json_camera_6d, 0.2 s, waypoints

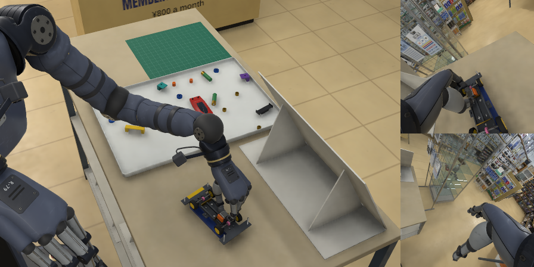R -190 149 623, 0 71 70, 90 30 -30, 96, tips 15 -12 123, 21 106 124, 4 106 125, -13 107 122, -28 104 102. L 63 196 1173, -6 75 66, -64 -54 55, 5, tips 16 -33 124, 16 -63 125, 6 -45 63, -10 -43 56, -22 -42 51. Base. Camera 1010, 0 -71 -70
{"right": {"position": [-0.190, 0.149, 0.623], "rotation": [0.425, -0.633, 0.647, 0.905, 0.299, -0.303], "gripper": 0.096, "thumb": [0.015, -0.012, 0.123], "index": [0.021, 0.106, 0.124], "middle": [0.004, 0.106, 0.125], "ring": [-0.013, 0.107, 0.122], "little": [-0.028, 0.104, 0.102]}, "left": {"position": [0.063, 0.196, 1.173], "rotation": [-0.765, 0.393, -0.510, -0.641, -0.537, 0.548], "gripper": 0.005, "thumb": [0.016, -0.033, 0.124], "index": [0.016, -0.063, 0.125], "middle": [0.006, -0.045, 0.063], "ring": [-0.010, -0.043, 0.056], "little": [-0.022, -0.042, 0.051]}, "base": [0.000, 0.000, 0.000]}

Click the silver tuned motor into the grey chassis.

{"right": {"position": [-0.190, 0.149, 0.623], "rotation": [0.425, -0.632, 0.648, 0.905, 0.299, -0.302], "gripper": 0.096, "thumb": [0.015, -0.012, 0.123], "index": [0.021, 0.106, 0.124], "middle": [0.004, 0.106, 0.125], "ring": [-0.013, 0.107, 0.122], "little": [-0.028, 0.104, 0.102]}, "left": {"position": [0.063, 0.197, 1.173], "rotation": [-0.765, 0.396, -0.507, -0.641, -0.538, 0.547], "gripper": 0.000, "thumb": [0.017, -0.046, 0.120], "index": [0.017, -0.051, 0.122], "middle": [0.006, -0.045, 0.063], "ring": [-0.010, -0.043, 0.056], "little": [-0.021, -0.041, 0.052]}, "base": [0.001, 0.000, 0.000]}
